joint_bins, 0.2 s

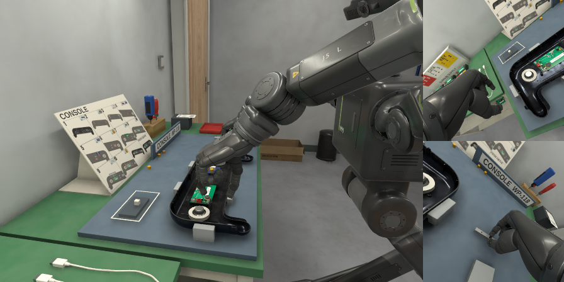R joints 99 80 -111 115 -126 47 -129, 463 -371 36, 4 0 -100, 100 0 4, 0, tips 15 36 124, 16 56 126, 6 44 73, -10 40 65, -21 39 59. L joints -9 130 5 128 79 -35 65, 419 309 167, 0 0 -100, -100 0 0, 25, tips 15 -19 125, 15 -74 126, 7 -44 74, -10 -40 66, -21 -39 60. Torso joints 273. Base. Camera 354 758 428, 16 -93 -32, -98 -17 1

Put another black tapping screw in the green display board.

129 128 129 128 130 129 126 0 128 128 128 128 128 128 128 128 128 128 128 128 128 128 128 128 128 128 128 128 128 128 66 128 128 128 128 128 128 128 128 128 128 128 128 128 128 128 128 128 128 128
